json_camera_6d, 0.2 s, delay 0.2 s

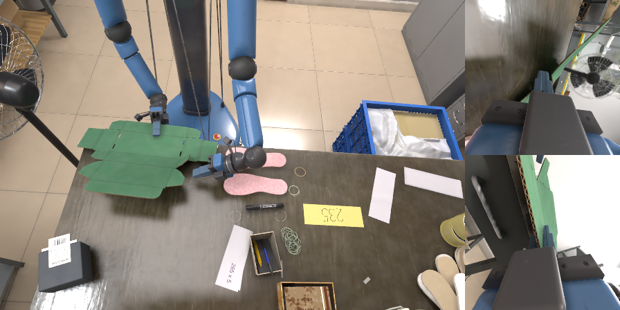R -305 -80 1137, 14 75 -65, 6 -66 -75, 7. L -126 64 995, -89 25 38, -46 -47 -76, 0. Base. Camera 973, 5 -47 -88
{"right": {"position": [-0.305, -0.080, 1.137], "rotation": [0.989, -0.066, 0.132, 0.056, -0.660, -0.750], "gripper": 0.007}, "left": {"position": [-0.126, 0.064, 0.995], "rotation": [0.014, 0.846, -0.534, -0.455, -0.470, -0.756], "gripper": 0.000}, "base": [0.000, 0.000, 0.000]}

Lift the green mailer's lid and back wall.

{"right": {"position": [-0.305, -0.080, 1.137], "rotation": [0.989, -0.064, 0.135, 0.057, -0.671, -0.739], "gripper": 0.000}, "left": {"position": [-0.192, 0.082, 0.997], "rotation": [0.037, 0.855, -0.517, -0.297, -0.484, -0.823], "gripper": 0.000}, "base": [0.000, 0.000, 0.000]}
